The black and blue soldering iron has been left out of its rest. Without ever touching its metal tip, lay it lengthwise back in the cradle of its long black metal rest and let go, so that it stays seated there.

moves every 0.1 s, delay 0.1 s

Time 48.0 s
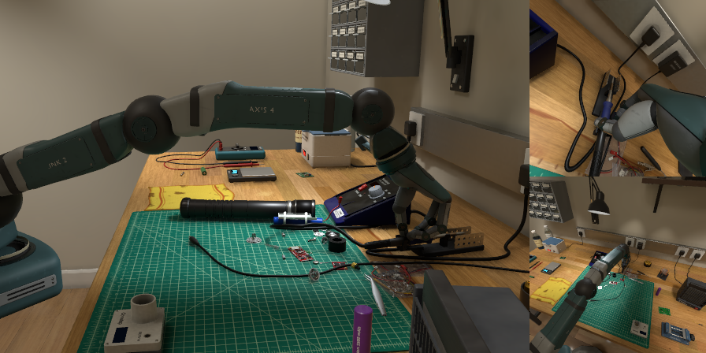C514 R565580459490599498599510495000t541531622i520538617m506538608e454532467

Rt501500500i497517505
Rt499505499i499509502
Rt497507499i501496498
Rt495507499i502488496
Ri502488497
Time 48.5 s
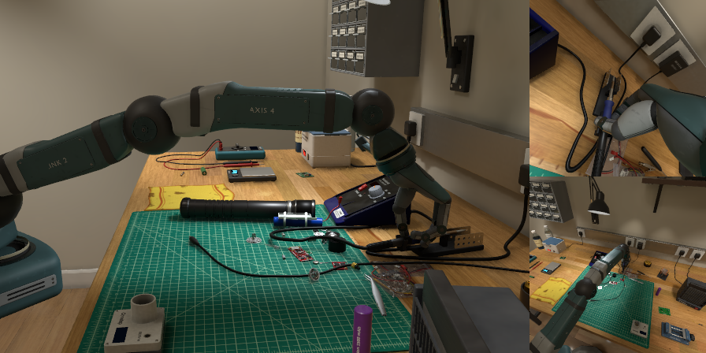C514 R565580460490599498599510495002t542532621i518561626m506538608e454533468

Rt496505500i501488496
Rt496507499i500484493
Rt497508499i498481490
Rt497509498i496481489
Ri495484490
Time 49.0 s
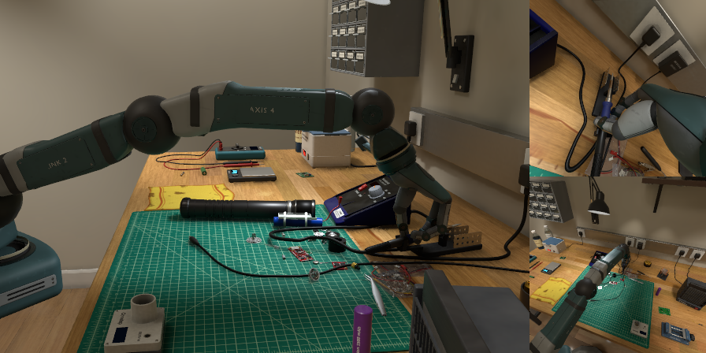C514 R565580459490599498599510495000t543531622i524547622m506538608e454533467

Ri498490493
hold
hold
hold
Rt497505502i501515507
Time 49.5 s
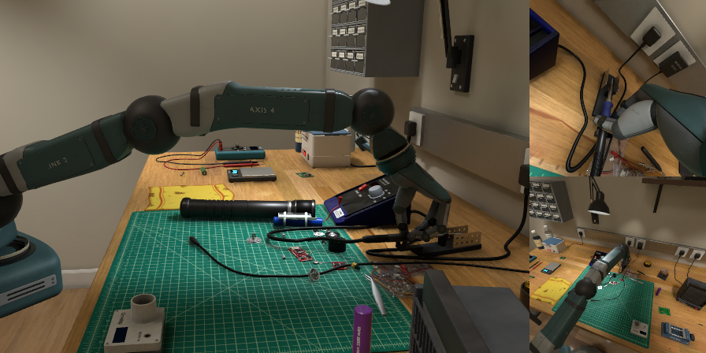C514 R565580460490599497599510495000t544532621i520538616m506538608e454533468

Rt502507501i501519508
Ri500520509
Rt502504500i500518506
Rt503503499i500504501
Rt504502499i500492497
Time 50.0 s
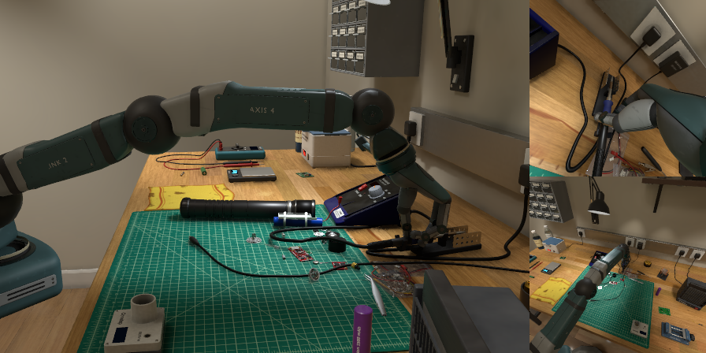C514 R565580460490599498599510495000t546539622i520560626m506538608e454533468

Rt505501499i500486495
Rt505500499i500489496
Rt505500499
Rt505500498i500493497
Rt505501498i500492497
